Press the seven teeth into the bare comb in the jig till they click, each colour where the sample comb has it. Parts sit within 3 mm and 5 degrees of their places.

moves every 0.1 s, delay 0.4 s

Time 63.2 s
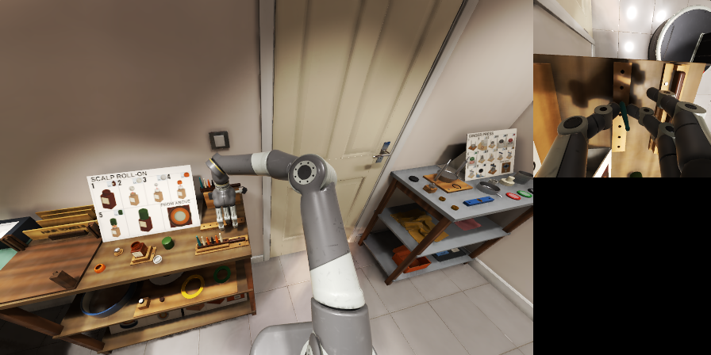C538 R454667390502600491521491403009t500484676i530550684m500517678r470552684e530571341

R502496453499500499500
R503510464
R501520478
R500522491
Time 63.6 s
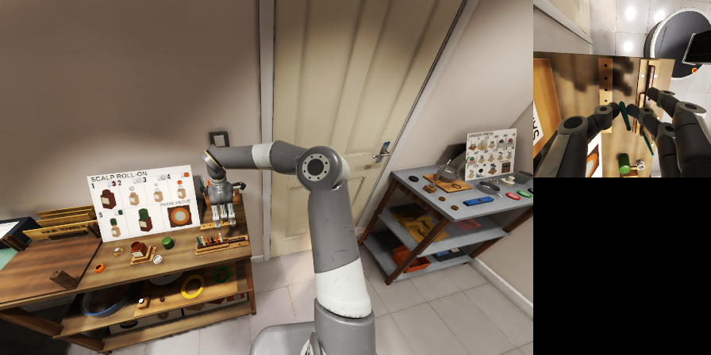C538 R455653377501600491521491403009t500484676i530550684m500517679r470552684e535558330

R500517497
R501509499
R501503500
hold
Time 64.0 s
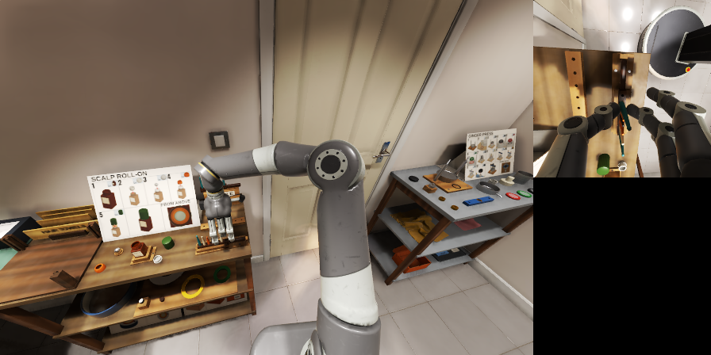C538 R455658363502600491521491403009t500485676i530550684m500517679r470552684e537556328

hold
R500503500t500504498i500543493m500492497r500543492
R501506500t500514494i500569478m500477490r500567478
R501507499t500523489i500556482m500465481r500555482
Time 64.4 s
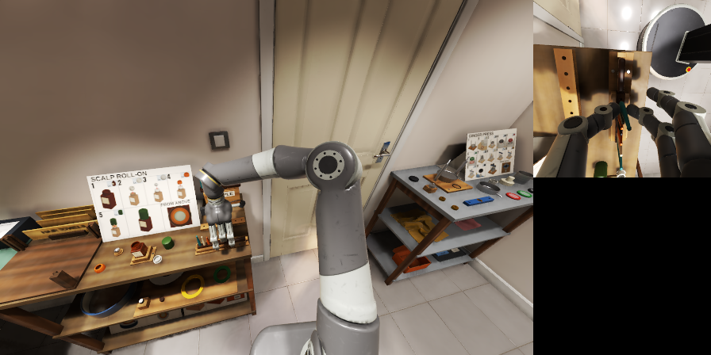C538 R455662362502600490521490403009t500485676i530550684m500517679r470552684e537557329

R500507499t500525487i500522491m500463479r500521491
R500507500t500523488i500494503m500466481r500494503
R500507500t500517492i500492505m500473487r500492505
Rt500512495i500492505m500480491r500492505
